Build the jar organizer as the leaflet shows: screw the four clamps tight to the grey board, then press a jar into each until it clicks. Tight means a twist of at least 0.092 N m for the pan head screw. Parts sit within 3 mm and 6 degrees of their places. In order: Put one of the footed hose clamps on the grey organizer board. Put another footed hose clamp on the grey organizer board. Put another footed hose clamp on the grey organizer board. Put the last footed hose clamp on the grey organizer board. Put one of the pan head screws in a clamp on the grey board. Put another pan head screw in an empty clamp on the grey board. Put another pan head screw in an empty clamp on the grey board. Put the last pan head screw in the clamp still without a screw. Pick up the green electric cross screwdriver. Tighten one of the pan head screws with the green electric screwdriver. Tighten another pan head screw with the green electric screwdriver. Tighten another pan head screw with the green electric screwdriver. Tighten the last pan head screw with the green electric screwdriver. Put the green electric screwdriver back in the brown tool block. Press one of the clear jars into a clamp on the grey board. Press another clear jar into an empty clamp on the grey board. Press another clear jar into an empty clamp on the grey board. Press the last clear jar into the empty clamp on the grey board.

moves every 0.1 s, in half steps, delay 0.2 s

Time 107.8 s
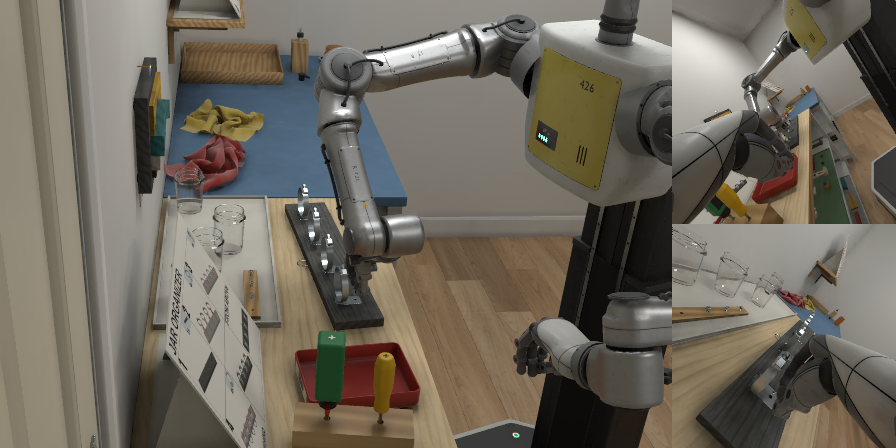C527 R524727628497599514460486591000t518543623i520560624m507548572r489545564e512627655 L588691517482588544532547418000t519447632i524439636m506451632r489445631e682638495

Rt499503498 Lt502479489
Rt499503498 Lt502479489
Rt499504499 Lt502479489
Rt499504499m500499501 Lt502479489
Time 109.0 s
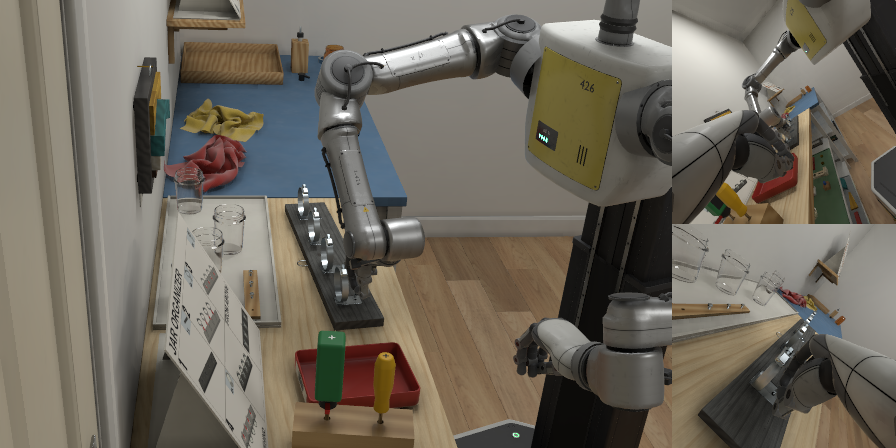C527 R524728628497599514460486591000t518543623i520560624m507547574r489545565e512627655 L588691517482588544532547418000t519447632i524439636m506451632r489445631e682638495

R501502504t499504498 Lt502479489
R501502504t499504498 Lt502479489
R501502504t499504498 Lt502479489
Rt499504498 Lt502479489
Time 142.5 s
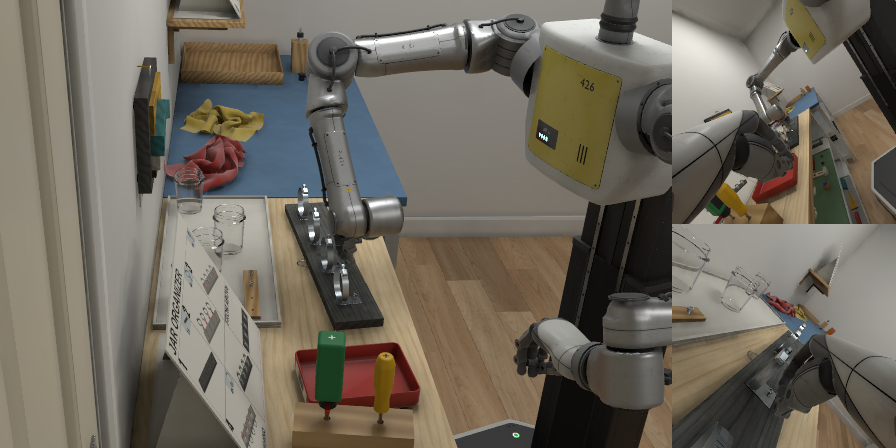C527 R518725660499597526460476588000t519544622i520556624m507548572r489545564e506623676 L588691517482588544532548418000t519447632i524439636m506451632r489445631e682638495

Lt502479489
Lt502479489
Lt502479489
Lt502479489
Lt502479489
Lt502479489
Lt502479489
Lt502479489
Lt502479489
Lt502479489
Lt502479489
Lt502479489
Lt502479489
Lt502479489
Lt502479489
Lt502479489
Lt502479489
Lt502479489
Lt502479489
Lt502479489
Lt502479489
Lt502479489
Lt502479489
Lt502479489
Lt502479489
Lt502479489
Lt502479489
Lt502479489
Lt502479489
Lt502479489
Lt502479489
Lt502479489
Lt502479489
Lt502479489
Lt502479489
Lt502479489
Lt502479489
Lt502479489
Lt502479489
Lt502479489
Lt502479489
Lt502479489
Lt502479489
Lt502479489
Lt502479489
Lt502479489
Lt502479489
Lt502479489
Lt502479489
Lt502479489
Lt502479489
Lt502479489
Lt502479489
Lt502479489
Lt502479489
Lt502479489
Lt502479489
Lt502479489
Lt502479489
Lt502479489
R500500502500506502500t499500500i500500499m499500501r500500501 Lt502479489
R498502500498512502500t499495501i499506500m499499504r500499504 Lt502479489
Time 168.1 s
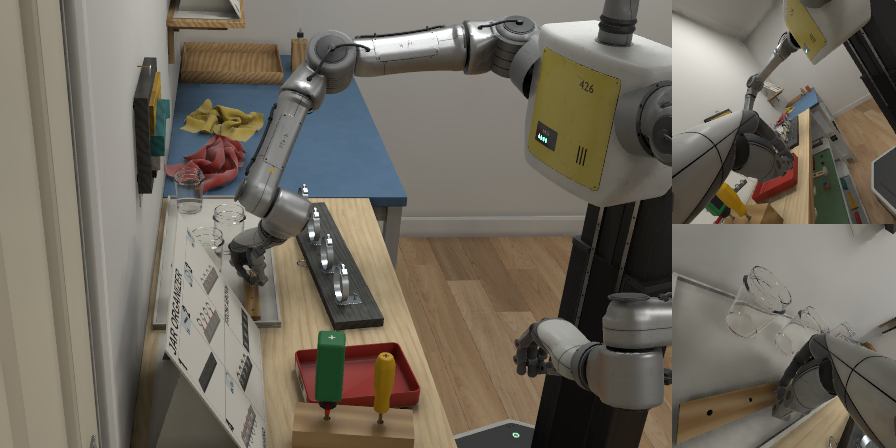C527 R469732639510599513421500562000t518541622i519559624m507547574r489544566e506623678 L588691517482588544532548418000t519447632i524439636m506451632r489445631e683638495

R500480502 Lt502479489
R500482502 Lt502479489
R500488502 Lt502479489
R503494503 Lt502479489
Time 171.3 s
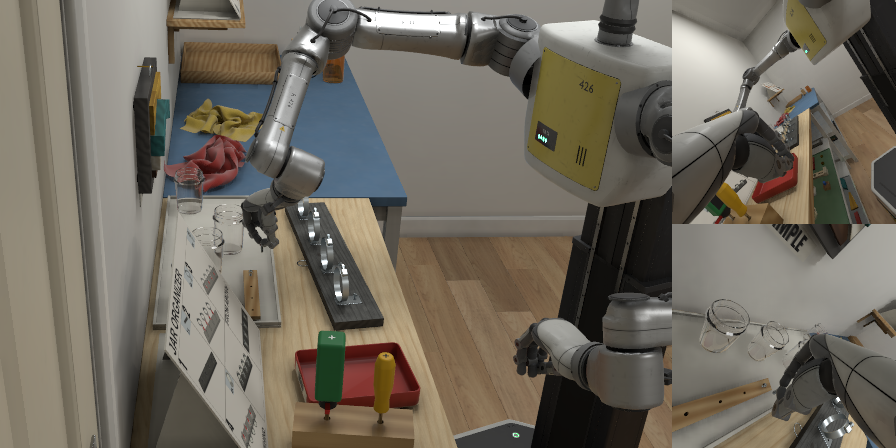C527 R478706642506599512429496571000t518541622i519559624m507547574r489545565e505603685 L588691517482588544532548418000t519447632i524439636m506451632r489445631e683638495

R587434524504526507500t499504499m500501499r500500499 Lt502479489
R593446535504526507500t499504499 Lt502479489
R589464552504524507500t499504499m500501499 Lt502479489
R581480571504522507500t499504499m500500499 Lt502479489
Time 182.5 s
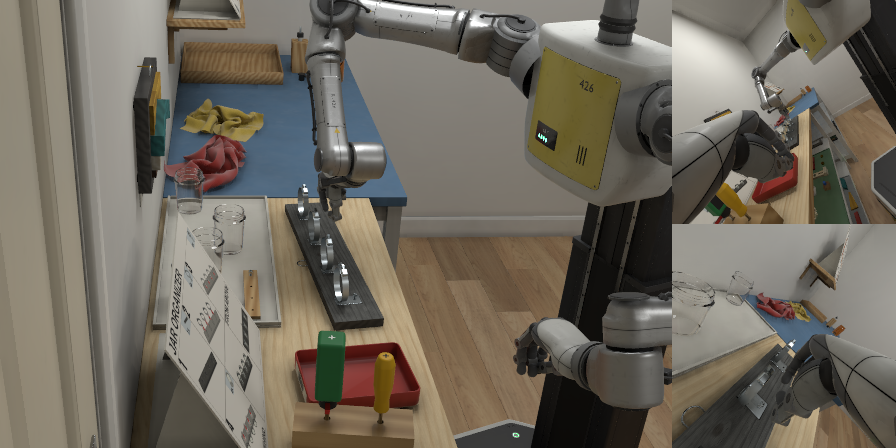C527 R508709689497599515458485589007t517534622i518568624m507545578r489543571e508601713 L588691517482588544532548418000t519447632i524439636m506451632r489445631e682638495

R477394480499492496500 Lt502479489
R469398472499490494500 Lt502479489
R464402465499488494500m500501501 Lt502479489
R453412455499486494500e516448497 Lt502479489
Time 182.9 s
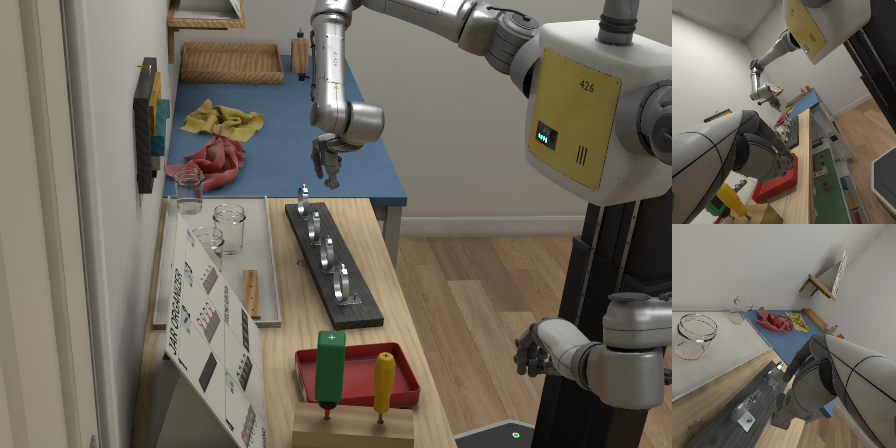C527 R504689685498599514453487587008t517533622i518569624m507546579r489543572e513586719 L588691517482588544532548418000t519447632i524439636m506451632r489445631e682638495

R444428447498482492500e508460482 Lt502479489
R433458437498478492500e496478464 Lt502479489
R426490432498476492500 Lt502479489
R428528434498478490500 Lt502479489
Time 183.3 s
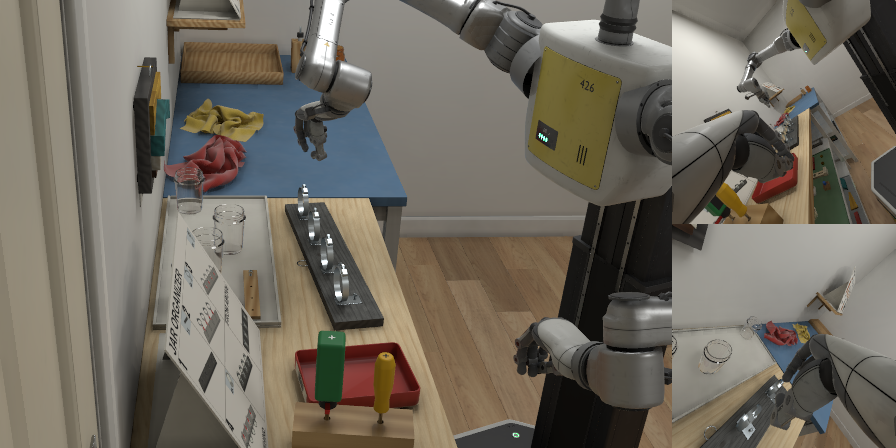C527 R491672673503599513441491580009t517533622i518569624m507547580r489543572e515577716 L588691517482588544532547418000t519447632i524439636m506451632r489445631e682638495

R436558442498480492500 Lt502479489
R447580452497482495500 Lt502479489
R457592462497484497500 Lt502479489
R467600470497488497500 Lt502479489
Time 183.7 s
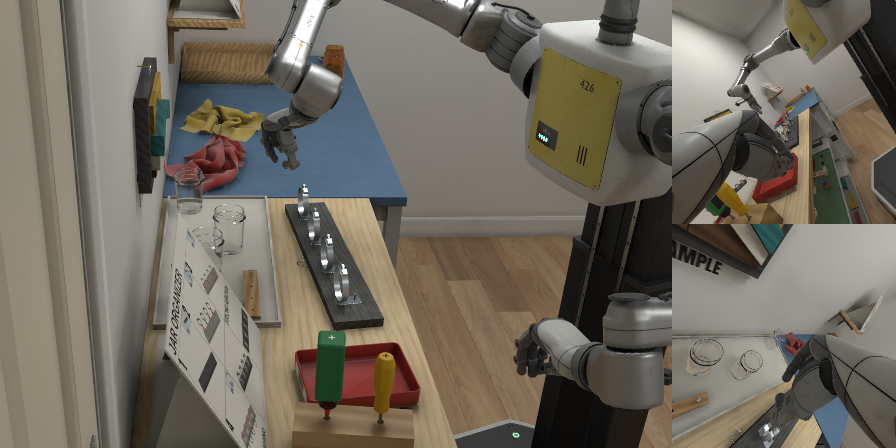C527 R479679661508599514430495572009t517533622i518569624m507547580r489543572e510585704 L588692517482588544533547418000t519447632i524439636m506451632r489445631e682638495

R472604475498490498500 Lt502479489
R477608478498490498500 Lt502479489
R482608483498492498500e488574453 Lt502479489
R487602488498494500500 Lt502479489
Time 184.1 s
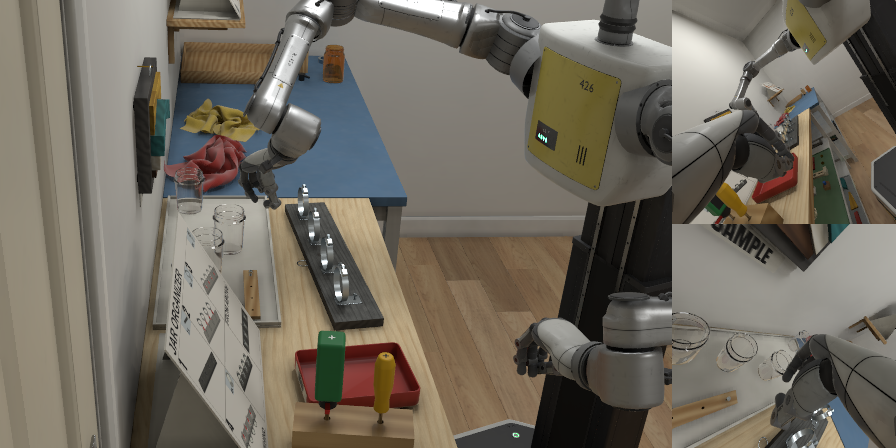C527 R472700654510598514424498565009t517533622i518569624m507547580r489543572e505600694 L588691517482588544533547418000t519447632i524439636m506451632r489445631e683638495

R490592494498496500500 Lt502479489
R495572497498496500500 Lt502479489
R498550500 Lt502479489
R500526502 Lt502479489
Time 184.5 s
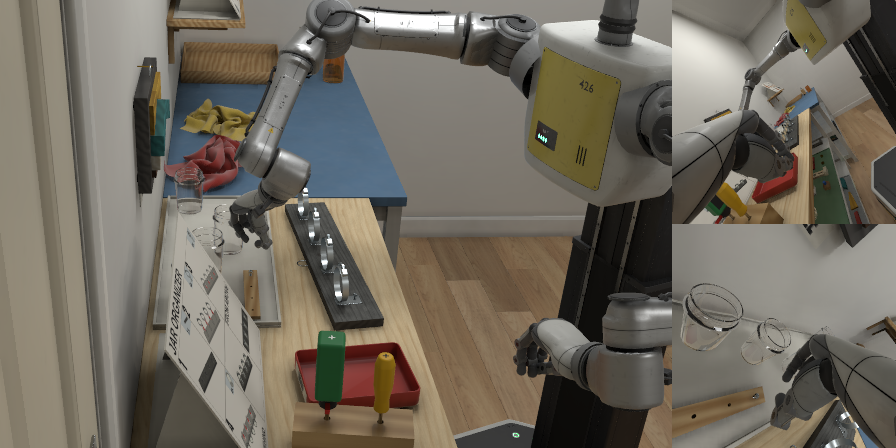C527 R468722650511598514422500562009t517533622i518569624m507547580r489543572e504613687 L588691517482588544533547418000t519447632i524439636m506451632r489445631e683638495

Lt502479489
Lt502479489
Lt502479489
Lt502479489
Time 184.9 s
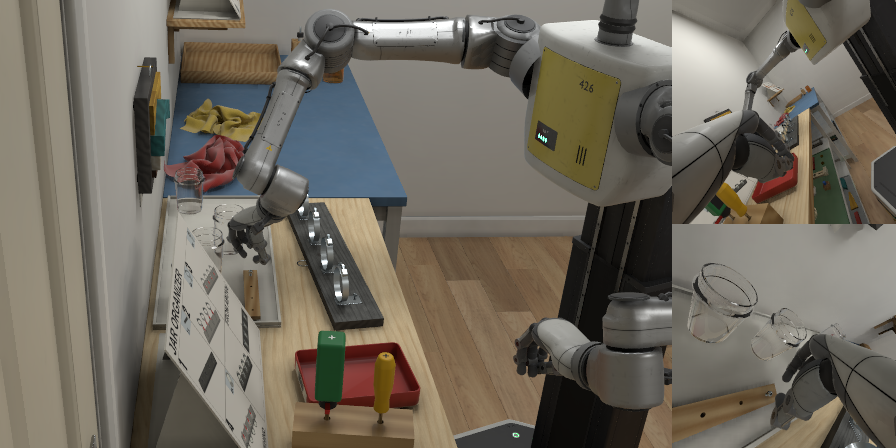C527 R468726650511598514421500562009t517533622i518569624m507547580r489543572e504615686 L588691517482588544532547418000t519447632i524439636m506451632r489445631e683638495

Lt502479489
Lt502479489
Lt502479489
Lt502479489
R502504502 Lt502479489
R502518502 Lt502479489
R503528503 Lt502479489
R501528504 Lt502479489
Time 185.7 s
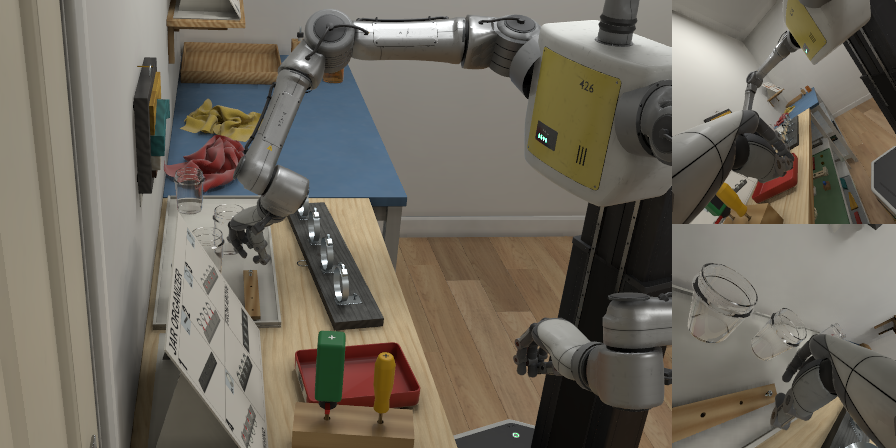C527 R468727650511598514421500562009t517533622i518569624m507547580r489543572e504617686 L588691517482588544532547418000t519447632i524439636m506451632r489445631e683638495

R501522504 Lt502479489
R500516502 Lt502479489
R502510502 Lt502479489
R502504502 Lt502479489
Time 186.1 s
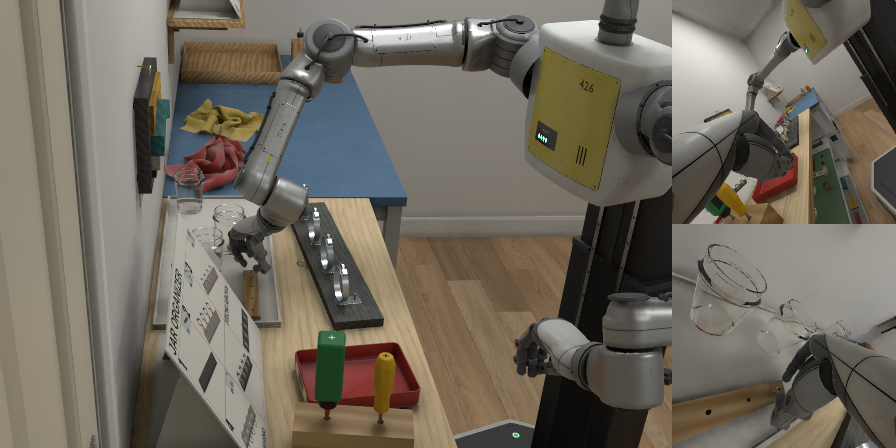C527 R468732650511598514421500562009t517533622i518569624m507547580r489543572e505621685 L588691517482588544533547418000t519447632i524439636m506451632r489445631e683638495

Lt502479489
Lt502479489
Rt500503500i500496500 Lt502479489
Rt501504500i501495500 Lt502479489
Ri501495500 Lt502479489
Rt501504500i501495500 Lt502479489
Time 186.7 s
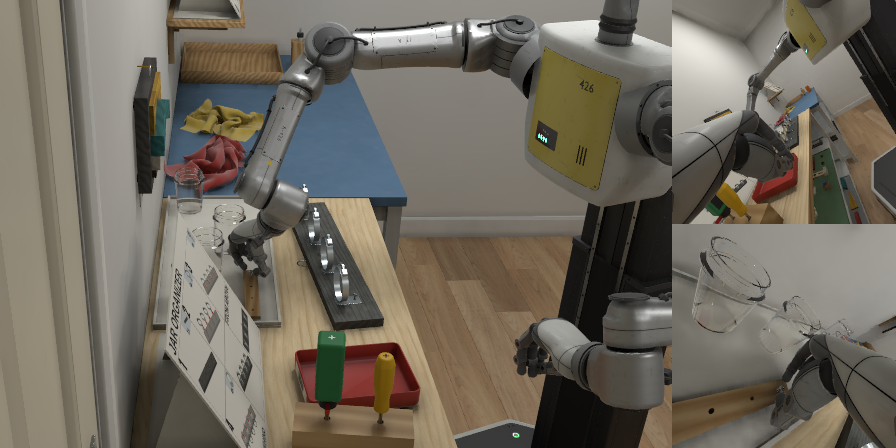C527 R468733650511598514421500562006t517534622i518567624m507547580r489543572e505621684 L588691517482588544533547418000t519447632i524439636m506451632r489445631e683638495

Rt500504500i500495500 Lt502479489
Rt500504501i500495500 Lt502479489
Rt500504501i500495500 Lt502479489
Rt500499500i501495500 Lt502479489
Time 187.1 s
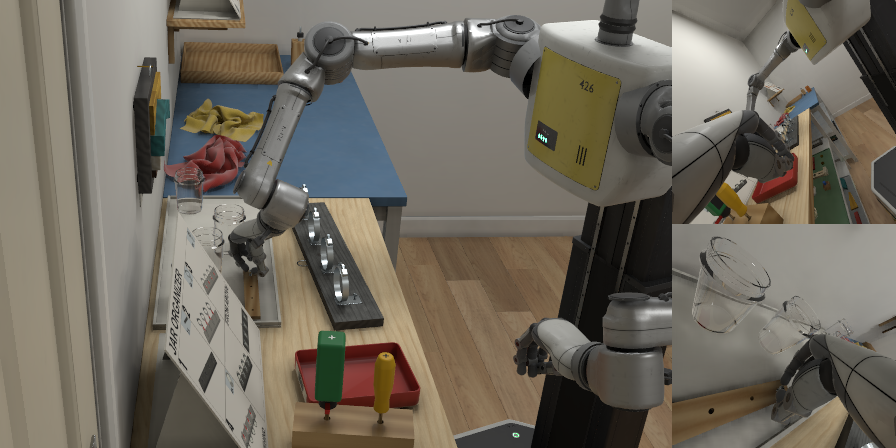C527 R468733650511598514421500562000t518539622i519561624m507547580r489543572e505621684 L588691517482588544532547418000t519447632i524439636m506451632r489445631e683638495

Rt500502498i500497498m500500499r500500499 Lt502479489
Rt501504498i501497497m500500497r500500497 Lt502479489
R501498504m500500496 Lt502479489
R501492504i500498499r500500497 Lt502479489
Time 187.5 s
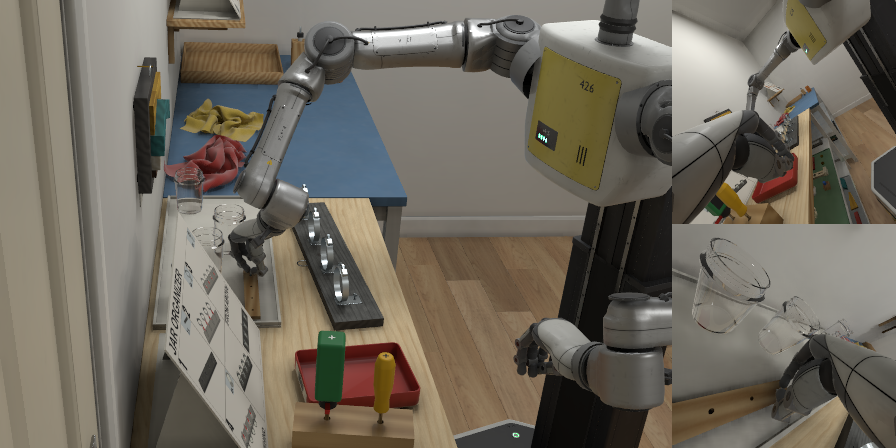C527 R468733650511598514421500562000t518539622i519558624m507547580r489543571e505621684 L588691517482588544532547418000t519447632i524439636m506451632r489445631e683638495

R500488502m500500497r500500497 Lt502479489
R502486502m500500497 Lt502479489
R502484502r500501498 Lt502479489
R500482502 Lt502479489
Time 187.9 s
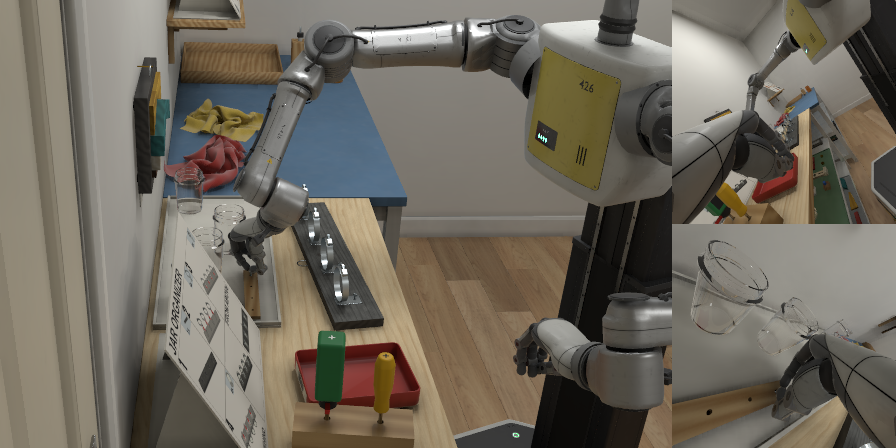C527 R468732650511598514421500562000t518541622i519559624m507547575r490543567e505620685 L588691517482588544532547418000t519447632i524439636m506451632r489445631e683638495

R500480502 Lt502479489
R501482504 Lt502479489
R501486504 Lt502479489
Lt502479489
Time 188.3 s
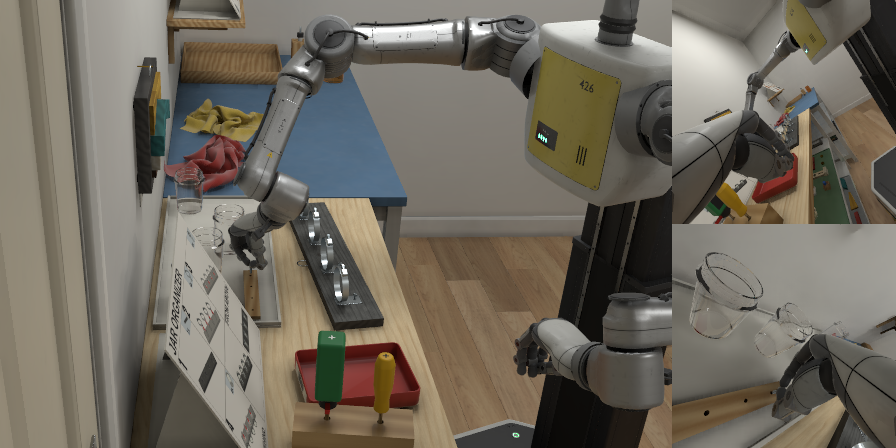C527 R468728650511598514421500562000t518541622i519559624m507547574r489544566e504617686 L588691517482588544532548418000t519447632i524439636m506451632r489445631e683638495

R502498502 Lt502479489
Lt502479489
Lt502479489
Lt502479489
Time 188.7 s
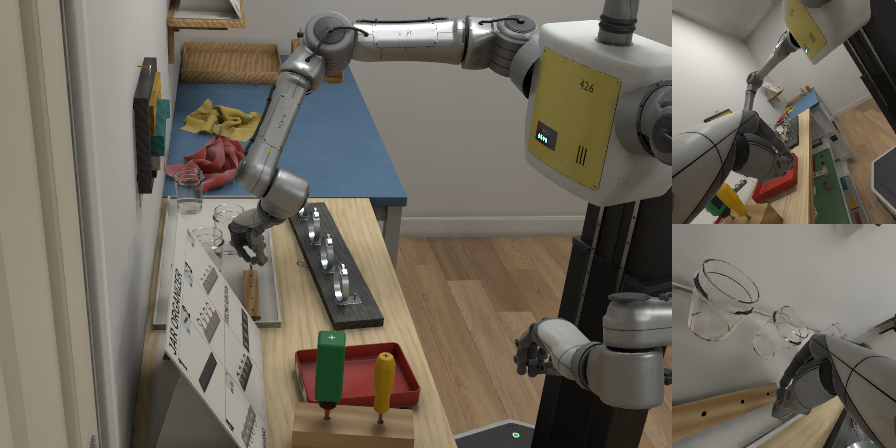C527 R468727650511598514421500562000t518541622i519559624m507547574r489544566e504616686 L588691517482588544532547418000t519447632i524439636m506451632r489445631e683638495

Lt502479489
Lt502479489
Lt502479489
Lt502479489
Lt502479489
Lt502479489
Lt502479489
Lt502479489
Lt502479489
Lt502479489
Lt502479489
Lt502479489
Lt502479489
Lt502479489
Lt502479489
R503486505500502502500 Lt502479489
R506468509500504502500 Lt502479489
R513444514498506502500 Lt502479489
R521424520499510504500 Lt502479489
R534412525499514506500 Lt502479489
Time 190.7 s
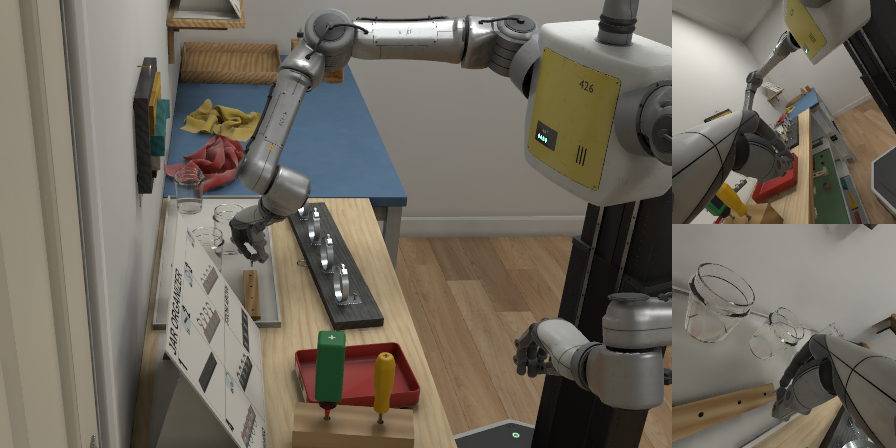C527 R470721652510599513423499564000t518541622i519559624m507547574r489544566e504611689 L588692517482588544533548418000t519447632i524439636m506451632r489445631e683638495

R549410530501518506500 Lt502479489
R563416538501522506500 Lt502479489
R570424542502522508500t500504499 Lt502479489
R576434549502522508500m500501499r500500499 Lt502479489
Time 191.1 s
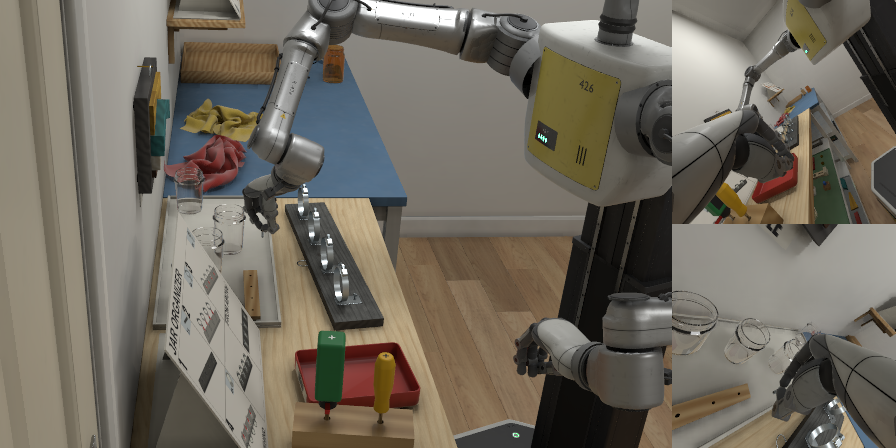C527 R477705656506599512430496571000t518541622i519559624m507547574r489544566e506598697 L588691517482588544532548418000t519447632i524439636m506451632r489445631e683638495

R582444556504524507500e513460534 Lt502479489
R580458567503524505500i501496499r500501498e514468538 Lt502479489
R574470578503522505500m500500499 Lt502479489
R561486591503518505500 Lt502479489
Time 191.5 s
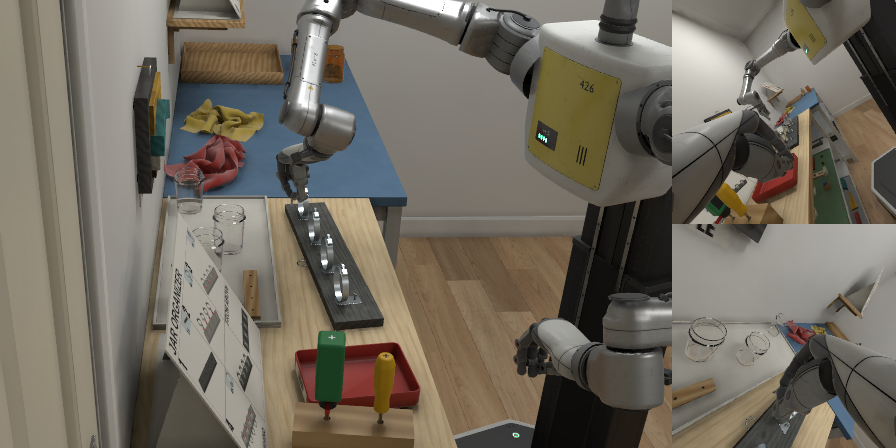C527 R495690669500599512445490583000t518541622i519559624m507548573r489545564e509588707 L588691517482588544532548418000t519447632i524439636m506451632r489445631e682638495

R544502601503516503500 Lt502479489
R527520607504514501500t500504499i500496498 Lt502479489
R511532606504510501500 Lt502479489
R500546602502506502500 Lt502479489
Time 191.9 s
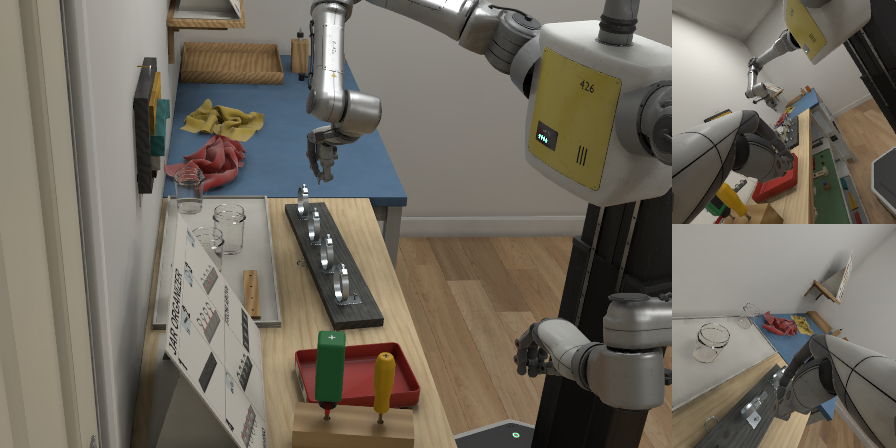C527 R504690686498599513454488588000t518541622i520559625m507548572r489545564e514588722 L588691517482588544532548418000t519447632i524439636m506451632r489445631e682638495

R494554595500504502500e519524551 Lt502479489
R490564588500504502500e511528534 Lt502479489
R488574578500504502500e507544533 Lt502479489
R490582566e504560530 Lt502479489
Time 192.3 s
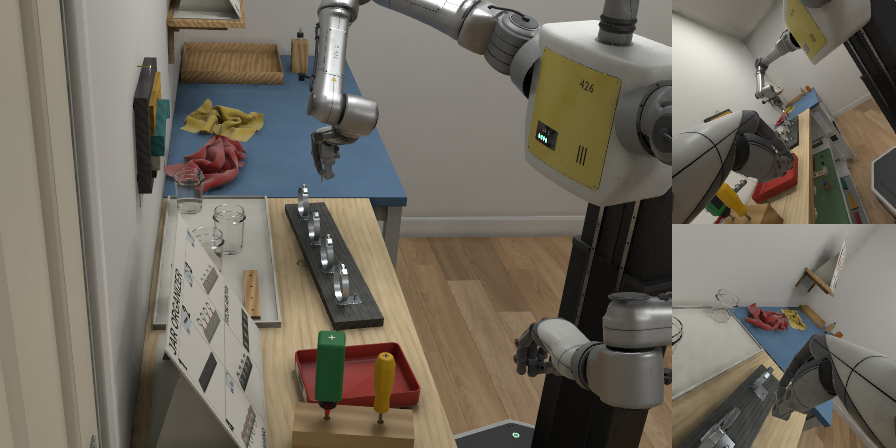C527 R504700707498599514458486590000t518542623i519559624m507548572r489545564e518592734 L588691517482588544533547418000t519447632i524439636m506451632r489445631e682638495

R495584552500502502500 Lt502479489
R500574537 Lt502479489
R503558522 Lt502479489
R504542511 Lt502479489
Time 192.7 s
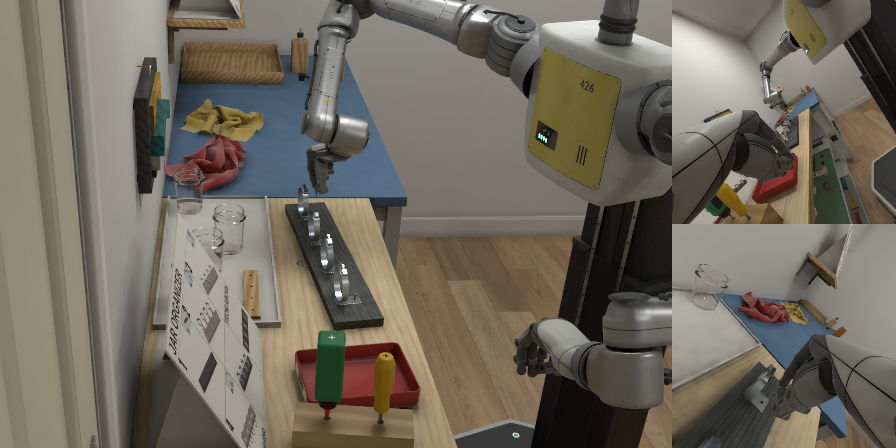C527 R502719720498599515460486591000t518542623i519559624m507548572r489545564e518604738 L588691517482588544533547418000t519447632i524439636m506451632r489445631e682638495

R503526505 Lt502479489
R500518502 Lt502479489
R502516500m500500501r500499501 Lt502479489
R502512500 Lt502479489
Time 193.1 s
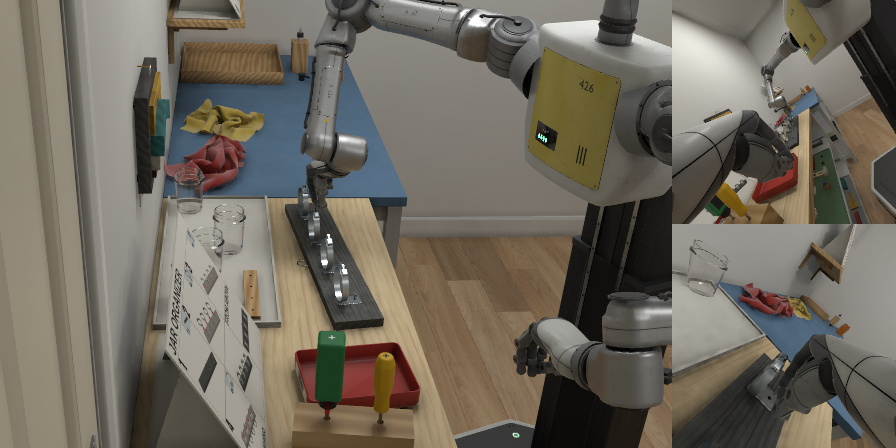C527 R502726722497599515460485591000t518542623i519559624m507548572r489545564e516609736 L588691517482588544533547418000t519447632i524439636m506451632r489445631e682638495

Lt502479489
Lt502479489
Lt502479489
Lt502479489
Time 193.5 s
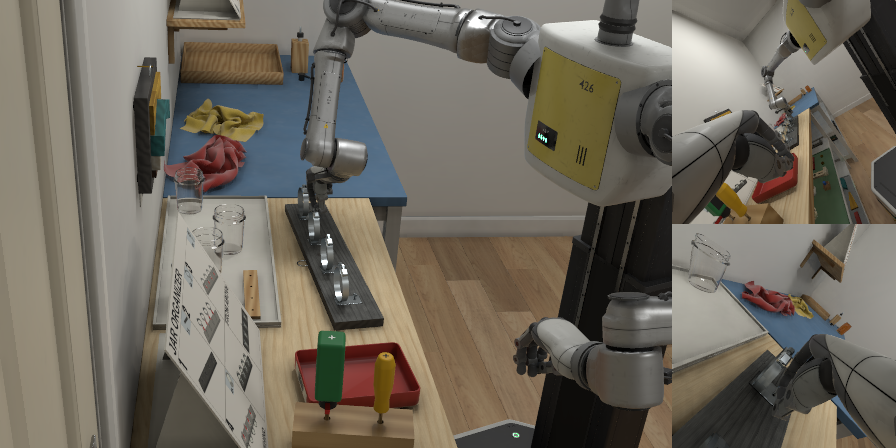C527 R502728722497599515460486591000t518542623i519559624m507548573r489544564e516611735 L588691517482588544533547418000t519447632i524439636m506451632r489445631e682638495

Lt502479489
Lt502479489
Lt502479489
Lt502479489
Lt502479489
Lt502479489
Lt502479489
R502500502 Lt502479489
Lt502479489
R503502503 Lt502479489
Lt502479489
R501502504 Lt502479489
Lt502479489
R502502502 Lt502479489
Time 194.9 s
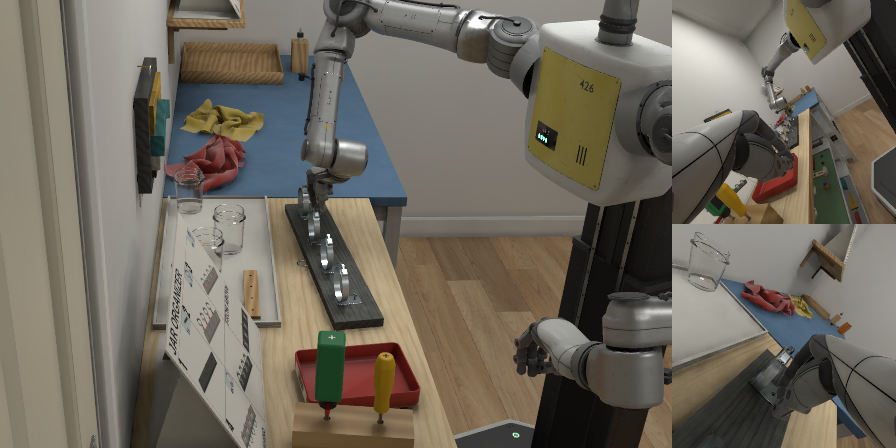C527 R502729722497599515460486591000t518542623i519559624m507548573r489544564e516611735 L588691517482588544533547418000t519447632i524439636m506451632r489445631e682638495

R502502502 Lt502479489
Lt502479489
Lt502479489
Lt502479489
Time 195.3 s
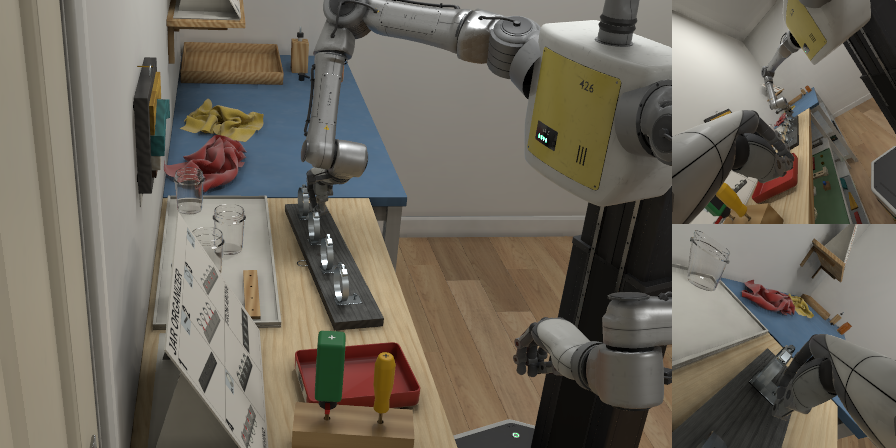C527 R502729722497599515460486591000t518542623i519559624m507548573r489544564e516611735 L588691517482588544533547418000t519447632i524439636m506451632r489445631e682638495

Lt502479489
Lt502479489
Lt502479489
Lt502479489
R500500502 Lt502479489
R500502500 Lt502479489
Lt502479489
R502502500 Lt502479489
R502504502 Lt502479489
Lt502479489
Lt502479489
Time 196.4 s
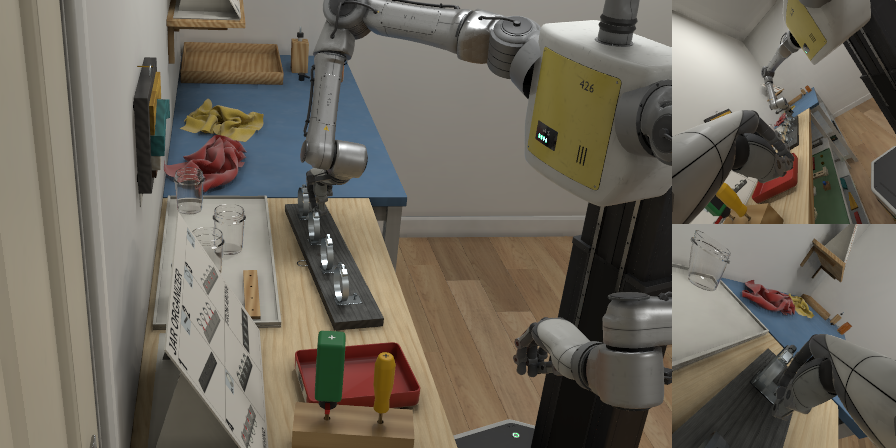C527 R502730722497599515460485591000t518542623i519559624m507548573r489544564e516612735 L588691517482588544532547418000t519447632i524439636m506451632r489445631e682638495

R500504502 Lt502479489
R500506502t500504498r500500501 Lt502479489
Rt500504498 Lt502479489
R502502502t500505498r500501500 Lt502479489
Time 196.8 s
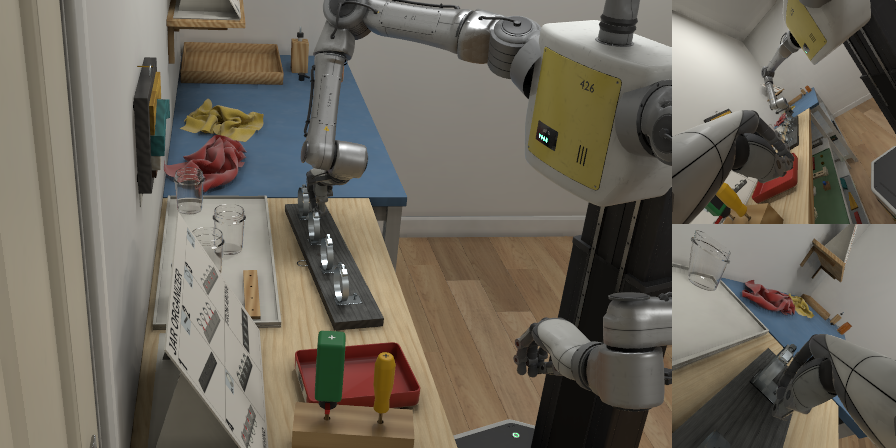C527 R502730722497599515460485591000t518541623i519558624m507548573r489544564e516612735 L588691517482588544532547418000t519447632i524439636m506451632r489445631e682638495

R503498503t500505498m500500499r500501499 Lt502479489
R503494503t500506498 Lt502479489
R500490502t500504498 Lt502479489
R500486502t500503499 Lt502479489
